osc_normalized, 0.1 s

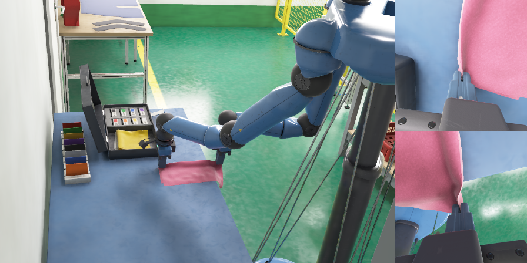R 426 -103 22, 11 -13 -99, 60 -78 17, 2. L 620 47 22, 11 -14 -98, -60 78 -18, 2. Base. Camera -97 1463 1102, 32 -80 -50, -91 -42 8

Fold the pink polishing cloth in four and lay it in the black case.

[0.000, 0.000, -0.003, 0.000, 0.000, 0.000, 0.53, 0.000, 0.000, 0.000, 0.000, 0.000, 0.000, 0.53, 0.000, 0.000, 0.000]
